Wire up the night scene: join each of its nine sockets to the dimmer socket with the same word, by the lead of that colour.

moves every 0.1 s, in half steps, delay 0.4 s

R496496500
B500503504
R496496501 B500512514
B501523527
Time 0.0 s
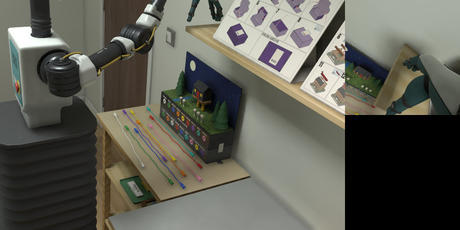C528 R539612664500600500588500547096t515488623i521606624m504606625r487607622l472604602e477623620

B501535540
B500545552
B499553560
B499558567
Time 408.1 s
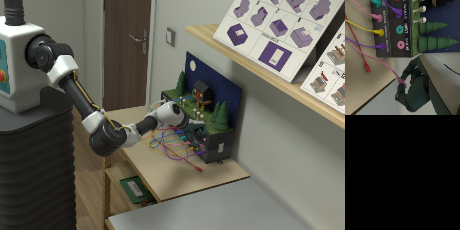C528 R547731621554580474542501591001t518534607i519555610m507545563r490543556l478542551e462683550

R493504537501448502500
R493508537500450500500
R498514539502454499500
R503524542502460499500
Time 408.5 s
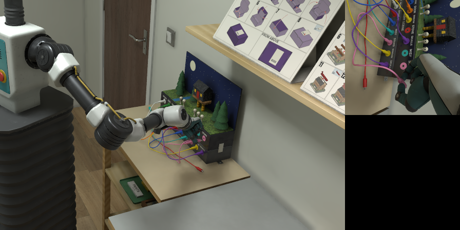C528 R545731630560580499499501600001t518534607i519555610m507545563r490543556l478542551e466675548

R509530539501470502500
R510530531t500504497i501493495
R509522518500494500500t500502498i501494496m500500501l500500501
R505510507m500500502r500500502
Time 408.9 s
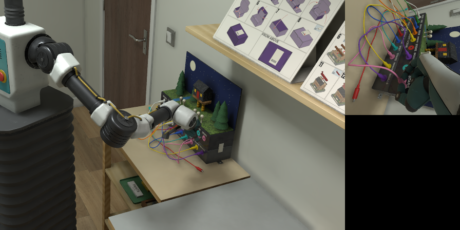C528 R544734638556580519467501594001t518534607i519555610m507545563r490543556l478542551e469678554

R501500502m500499503r500499502l501499502
Rr500499502
hold
Rt500503498m500500502r500500501l500500501
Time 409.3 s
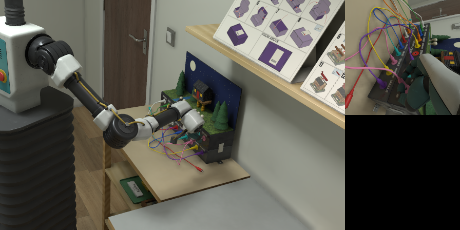C528 R547740644553581527454500589002t518534607i518556610m507545563r490543556l478542551e469687566

R499496503498500505500t501506497i502491494m500500501
R497494503495502508500t501510495i503487492m500501499r500500499l500500499
R500494506494502511500m500501498r500501498
R503496507494500511500m500501498l500501498
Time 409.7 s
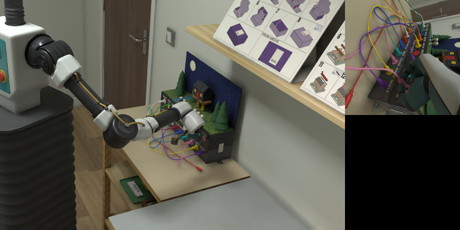C528 R547740644553580527454500589001t518534607i518556609m507544566r490542559l479541553e469688567

R505496507m500500498r500501498
R504496505
R507496506
R509496507
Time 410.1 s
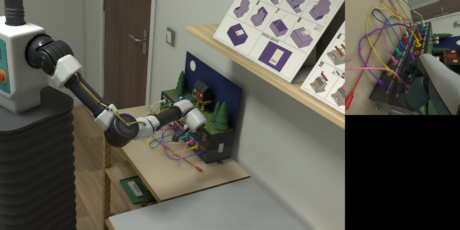C528 R547740645548584525455500589001t518533607i518555609m507545565r490542558l478541552e470688569

R507496506
R503496503t501511494i503487491
Rt500513493i503485490
Rt501515491i504483488
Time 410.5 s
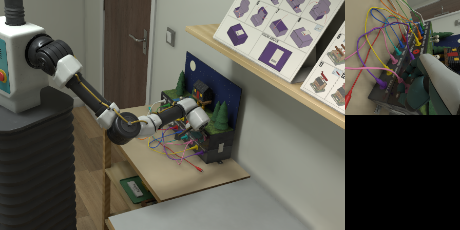C528 R549740646546585524454500589001t518533607i518555609m507545563r490543556l478542551e471689574

Rt501518489i504481486
hold
Rt501522486i505478482
R503494501498498501500t501522485i505477482
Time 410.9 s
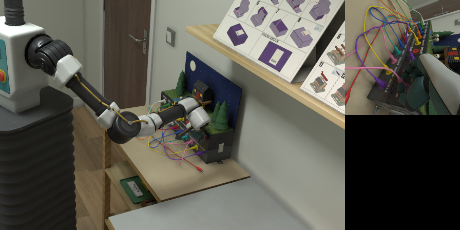C528 R549740646546585524454500589001t519533607i519555609m507545563r490543556l478542551e472689576

R503494501498496501500
R505494502
R508496503
R508496503
R510496503
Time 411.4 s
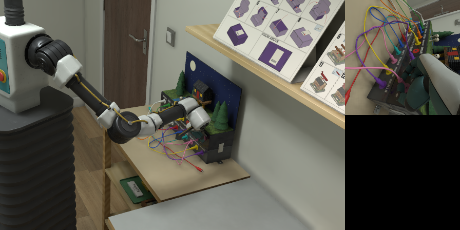C528 R549740646546586524454500589001t519534607i519555609m507545563r490543556l478542551e472689576

R510496503
hold
hold
R503496503
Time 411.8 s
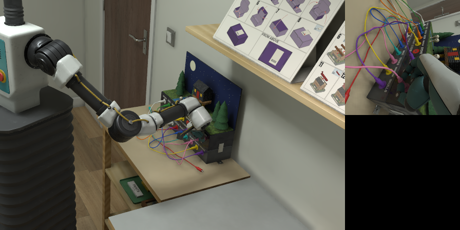C528 R550740646545586524453500588001t519534607i519555609m507545563r490543556l478542551e473689577

R499498503500500500500t501517490i504481487
Rt500506497i501493496
Rt500499500i500501500
Rt500497500i500503500
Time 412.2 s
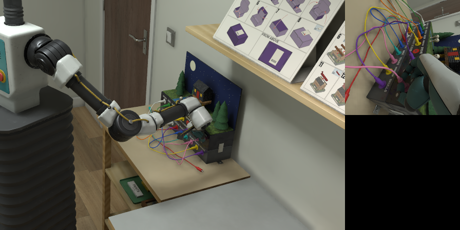C528 R550740646545586524452500588001t519534607i519555609m507545563r490543556l478542551e473689578

R498496501t500495500i500505500
R498496501t499491500i499511498m500499505r500499502l501498502
Rt499496500i499508499m500500506r500498508l500499503
Rt499500500i499504499m500500506r500498507l500498506
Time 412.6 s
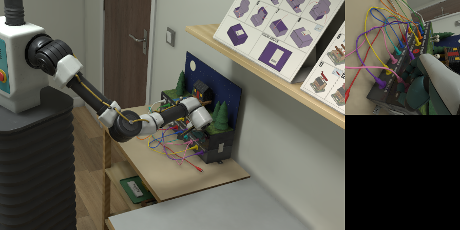C528 R550740647545586524452500588002t519533607i519556610m507545563r490543556l478542551e473689578

R496494500m500500506r500499506
R487488494501504502500t499502499r500500506l500500503
R474480489505512502500m499500503r499500507l501500502
R473478485514530508500r500500502
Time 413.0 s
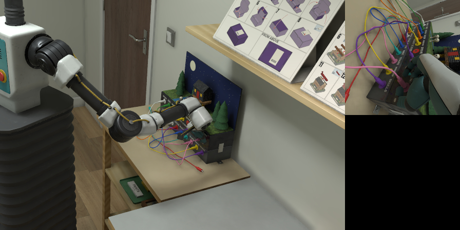C528 R550740646545586525452500588014t518526607i518566608m507544568r490541561l478540554e473689577

R475482486522548513500m500500501r500500499
R480486488527560515500l500500501
R484488491529560514500r500500498
R485488495529556514500
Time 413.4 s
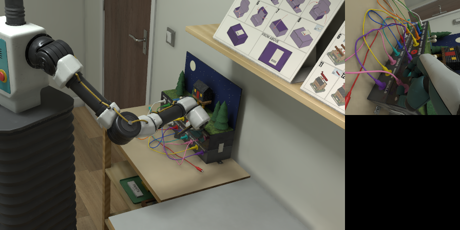C528 R547738645545586524457497590011t517528606i517566608m506544573r490540569l479539558e472688572

R488490496527550513500
R489492498524548512500
R490492497522546513500
R489490498522548513500
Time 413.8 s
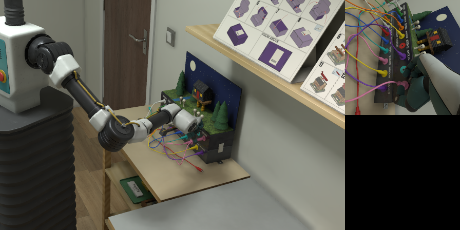C528 R544736642546586522495478597011t517529606i517566608m506544574r490540567l479539559e467684558

R490490495523548510500
R490490495523550510500
R490492495524548512500
R490492495527554513500
